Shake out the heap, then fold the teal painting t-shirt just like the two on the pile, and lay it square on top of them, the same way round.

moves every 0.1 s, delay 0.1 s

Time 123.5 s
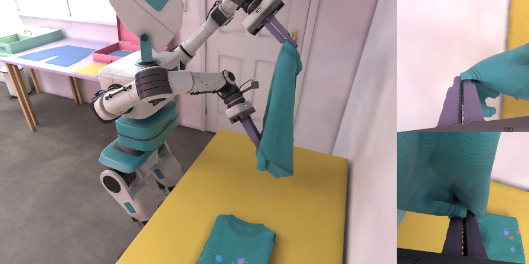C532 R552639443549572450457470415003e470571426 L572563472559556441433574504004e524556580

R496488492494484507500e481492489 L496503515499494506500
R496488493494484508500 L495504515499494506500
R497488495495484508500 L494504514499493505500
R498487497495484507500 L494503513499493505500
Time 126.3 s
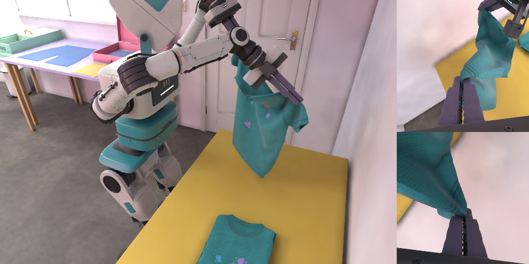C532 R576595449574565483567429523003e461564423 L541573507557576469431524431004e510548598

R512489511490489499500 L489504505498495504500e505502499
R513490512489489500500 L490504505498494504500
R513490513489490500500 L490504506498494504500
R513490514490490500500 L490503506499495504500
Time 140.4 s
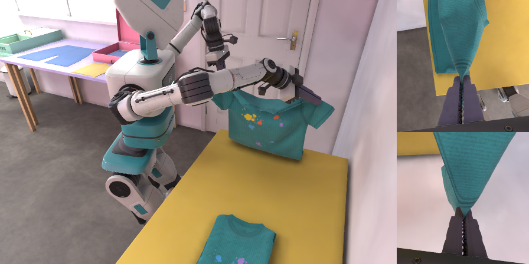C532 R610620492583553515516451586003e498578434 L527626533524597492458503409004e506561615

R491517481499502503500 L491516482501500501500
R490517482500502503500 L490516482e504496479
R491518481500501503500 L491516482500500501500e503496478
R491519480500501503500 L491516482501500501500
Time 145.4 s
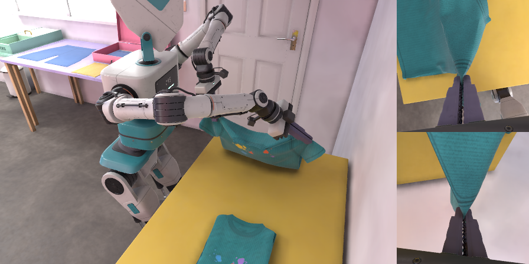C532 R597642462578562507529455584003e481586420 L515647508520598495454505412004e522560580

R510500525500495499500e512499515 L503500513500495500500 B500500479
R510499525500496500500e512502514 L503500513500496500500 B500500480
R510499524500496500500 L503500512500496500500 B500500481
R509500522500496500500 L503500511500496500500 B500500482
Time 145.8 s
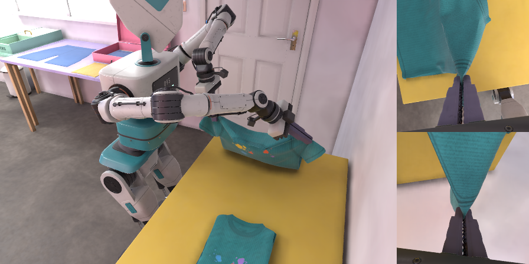C532 R597642463578562507529455584003e479586423 L515647508520598495454505411004e526559579

R508500521500496500500 L503500511501496500500 B500500484
R508500520500497500500 L503500510501497500500 B500500486
R508500518500497500500 L502500509500497500500 B500500488
R506500516500497500500 L502500508500497500500 B500500490
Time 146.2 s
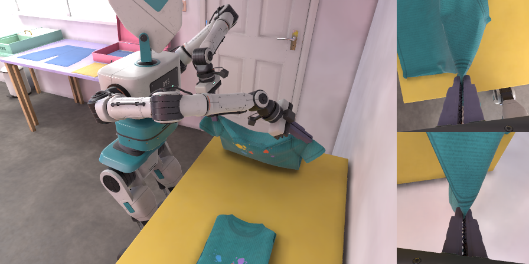C532 R598642464578562507528455585003e478588426 L516647508520598496455506411004e528559579

R505499513500498499500 L501500507500498500500e498498507 B500500492
R504500511500498500500 L501500505500498500500e498498506 B500500495
R504500509500498500500 L501500504e499499505
R503500508 L501500504500499500500
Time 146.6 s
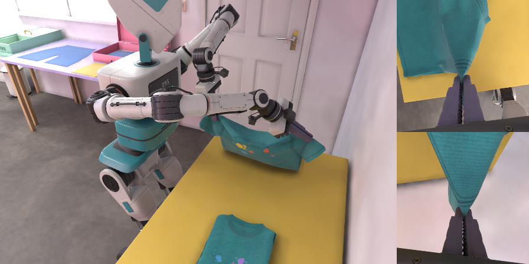C532 R598642466578562508527455585003e478589429 L516647509520598496456505410004e529559579

R502500506500499500500 L501500503500499500500
hold
R501500500
hold
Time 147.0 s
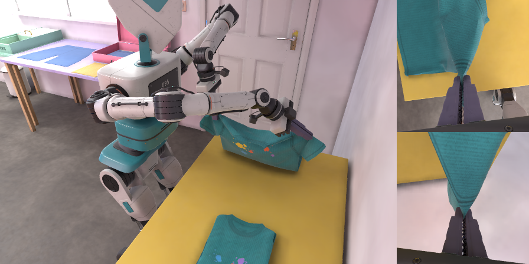C532 R599642468578562510525455586003e479590430 L516647511520598496457505410004e529559580

hold
hold
hold
hold
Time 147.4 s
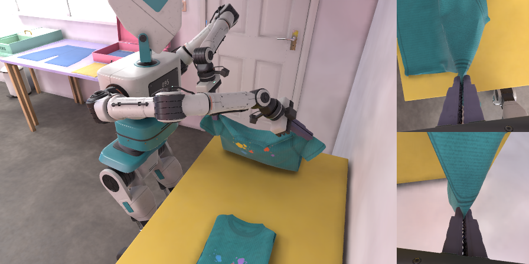C532 R599642468578562510525455586003e479590430 L516647511520598496457505410004e529559580

hold
hold
hold
hold
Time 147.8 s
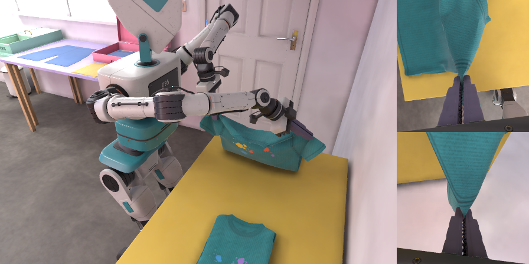C532 R599642468578562510525455586003e479590430 L516647511520598496457505410004e529559580

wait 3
R496508491 L496507492
R491515482 L492514484
R489518478 L490516481
R490518479 L490515481499500499500
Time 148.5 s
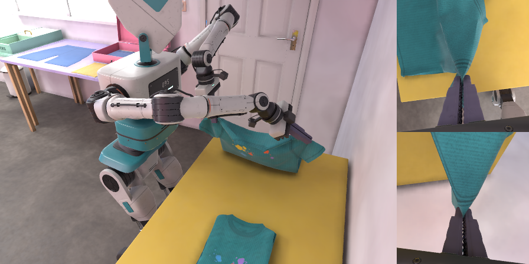C532 R598645464578562510525455586003e478591427 L514650507520598496457505410004e529559575

R491517481 L491515482
R491516481 L491515483
R491515482 L491514483
R491515483 L492513484
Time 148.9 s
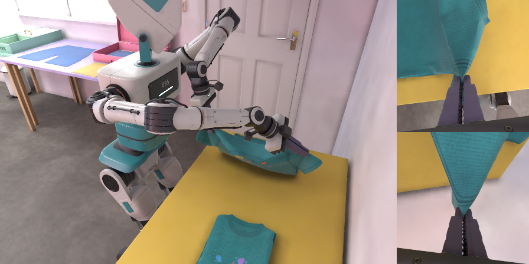C532 R593653455578562510525455586003e473594420 L510657499521598495457505410004e528560563

R492514484 L493512485499500499500
R492513484 L492512486
R492513485500501502500 L493512486
R493513485500502504500 L493511486
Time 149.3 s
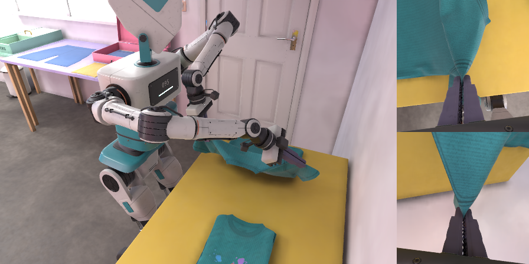C532 R590659448578562510525455586003e470597415 L507662492522597495457505410004e526562553

R493513485499502504500 L493511487
R493512485499501504500 L493511487
R493512486500501504500 L494510487
R493511487500502504500 L494509488
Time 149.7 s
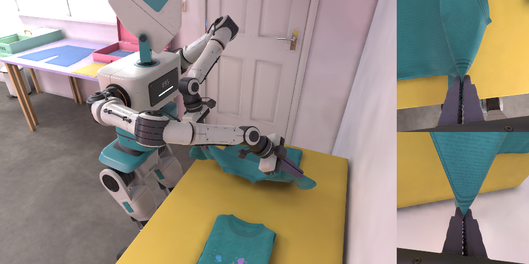C532 R587665441574567508530457585003e468599413 L504667486522597495457505410004e525565545

R493511487499502505500 L494509488
R494511487499502505500 L494509489
R494511488499502504500 L494509489
R494510489499502504500 L495508489
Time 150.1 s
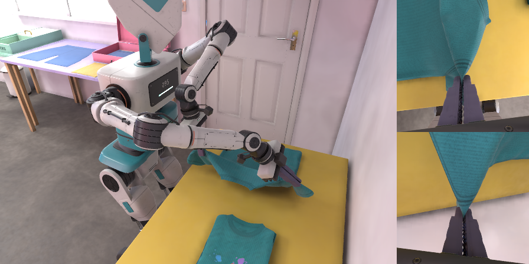C532 R584670436570571505535460585003e467600412 L501672481522597495457505410004e523568538

R495508489500502504500 L495507490e493503489
R496508491500502504500 L495507491
R497505495 L497504495
hold
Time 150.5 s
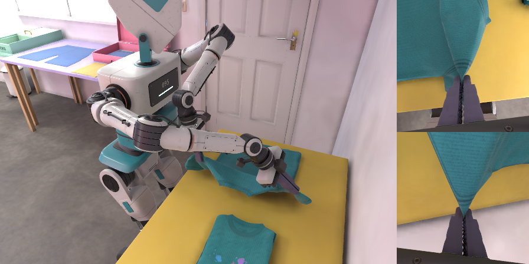C532 R582674431566575503540463584003e467601412 L499675476522597495457505410004e520570533

hold
hold
hold
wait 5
R498505496497500502500 L498505495
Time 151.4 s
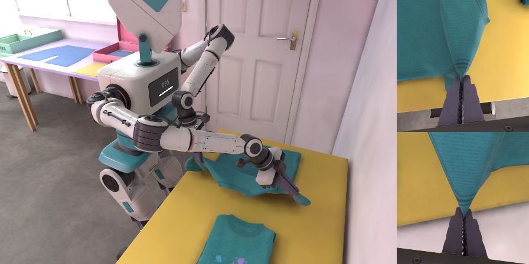C532 R581674431565576502540463584003e467601412 L499675476522597495457505410004e520570533

R496510492495500503500e505498504 L496510491500500501500
R496512490495499504500e504498504 L495512490500500502500
R496511491495499504500 L495512490
R496511493494500504500 L496512491500500501500
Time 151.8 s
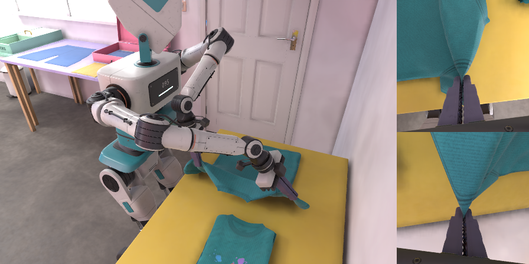C532 R580678428562578498541469586003e468601413 L498679473521598495457504410004e519573529

R496512493494500504500 L496512492499500501500
R497512493494500504500 L496512493499500501500
R497512494494500503500 L496511494499500502500e504515495
R497511494494500503500 L497511494e507518496
